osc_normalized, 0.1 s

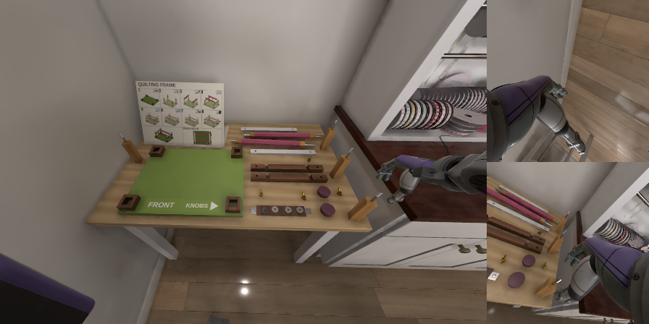R 491 -309 955, 0 0 -100, 100 -6 0, 61, tips 15 9 124, 24 85 126, 6 85 125, -10 40 66. L -196 246 483, -65 -65 -40, 31 -70 64, 96, tips 15 12 123, 21 -106 124, 4 -106 125, -13 -107 122. Base. Head 13 47. Camera 159 18 1327, 66 15 -73, 22 -97 0

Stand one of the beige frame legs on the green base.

[0.003, -0.003, 0.001, 0.000, 0.000, 0.000, -0.28, 0.000, 0.000, 0.000, 0.000, 0.000, 0.000, 0.000, 0.000, 0.000, 0.000, 0.000, 0.000, 0.000, 0.000, 0.000, 0.000, 0.000, 0.000, -1.00, 0.000, 0.000, 0.000, 0.000, 0.000, 0.000, 0.000, 0.000, 0.000, 0.000, 0.000, 0.000, 0.000, 0.000, 0.000, 0.000, 0.000]
